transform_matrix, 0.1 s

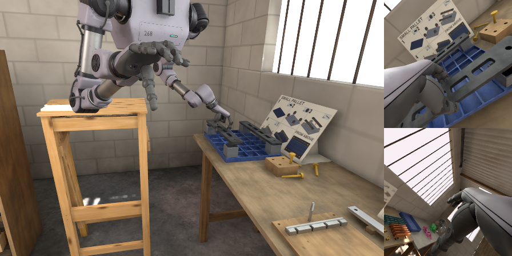R 484 -289 425, 83 -5 -56, 56 16 81, 96, tips 15 -12 123, 26 105 124, 5 106 125, -16 106 122, -40 102 103. L 141 351 108, 1 0 -100, -52 -85 -1, 52, tips 16 -13 125, 24 -80 125, 5 -80 125, -12 -43 55, -28 -40 51. Base. Camera 851 -569 482, -68 66 -31, 69 72 3
right matrix: -0.046 0.561 0.826 0.484 0.985 0.162 -0.054 -0.289 -0.164 0.812 -0.561 0.425; gripper: 0.096; thumb: 0.015 -0.012 0.123; index: 0.026 0.105 0.124; middle: 0.005 0.106 0.125; ring: -0.016 0.106 0.122; little: -0.040 0.102 0.103
left matrix: 0.853 -0.521 0.012 0.141 -0.521 -0.854 0.000 0.351 0.011 -0.006 -1.000 0.108; gripper: 0.052; thumb: 0.016 -0.013 0.125; index: 0.024 -0.080 0.125; middle: 0.005 -0.080 0.125; ring: -0.012 -0.043 0.055; little: -0.028 -0.040 0.051
base: 0.000 0.000 0.000

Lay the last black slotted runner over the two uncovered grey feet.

right matrix: -0.045 0.561 0.827 0.484 0.985 0.162 -0.056 -0.289 -0.165 0.812 -0.560 0.425
left matrix: 0.855 -0.519 0.011 0.127 -0.519 -0.855 0.001 0.355 0.009 -0.006 -1.000 0.106; gripper: 0.037; thumb: 0.019 -0.047 0.116; index: 0.023 -0.064 0.122; middle: 0.005 -0.064 0.120
